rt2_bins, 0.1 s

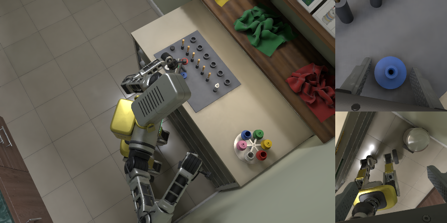R 280 -189 473, 0 0 -100, 0 -100 0, 110. L 144 487 26, 57 0 -82, -1 -100 -1, 61. Base. Camera 218 -345 1666, -7 32 -95, 97 24 1

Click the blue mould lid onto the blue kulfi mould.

0 128 128 128 128 128 128 0 127 128 128 128 128 128 178 128 128 128
